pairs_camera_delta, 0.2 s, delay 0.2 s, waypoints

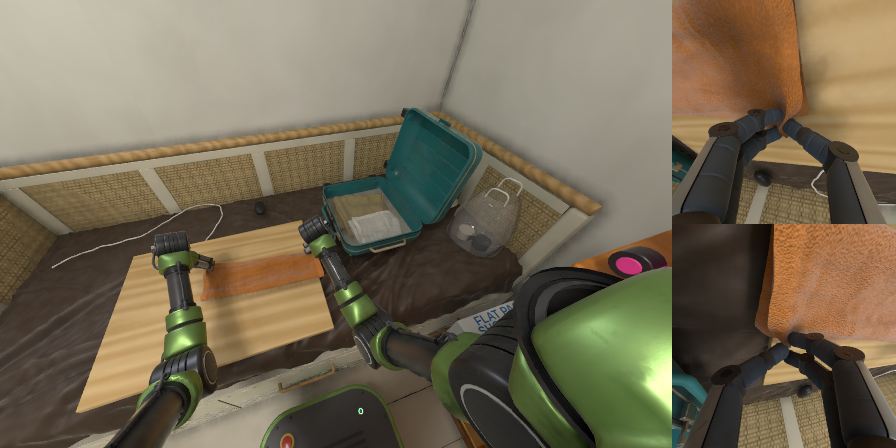R -97 99 908, -39 44 81, -80 27 -53, 0, tips 0 -4 142, 12 12 145, -12 5 146. L -487 161 847, 21 42 88, -98 9 19, 0, tips 0 7 143, 12 -10 146, -12 -8 146. Base. Head -18 46. Camera 793, 0 -69 -72

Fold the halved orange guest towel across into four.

R: position x=+4 y=-1 z=+3 rotation rx=+0.2 ry=-0.2 rz=-0.6 grip=+32 thumb thumb_x=+0 thumb_y=-21 thumb_z=+3 index index_x=+0 index_y=+12 index_z=+2 middle middle_x=+0 middle_y=+18 middle_z=+0 | L: position x=-4 y=+2 z=+1 grip=+32 thumb thumb_x=+0 thumb_y=+18 thumb_z=+2 index index_x=+0 index_y=-14 index_z=+1 middle middle_x=+0 middle_y=-15 middle_z=+0 | base forward=+0 left=+0 turn_left=+0.0 | head pan=+0.4 tilt=+0.0
